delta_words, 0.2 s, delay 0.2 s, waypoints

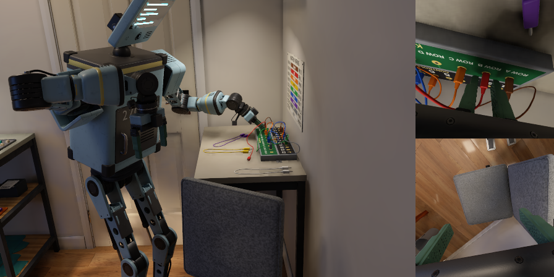R -201 390 1096, 0 100 0, 53 0 85, 110. L 257 583 1861, 70 71 -3, 5 0 100, 22. Base. Camera 637, -2 32 95, 100 6 0

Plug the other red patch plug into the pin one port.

R right 0 ccw 1 L left 37 up 61 near 17 tipnear 9 ccw 3 tipleft 5 B500500500
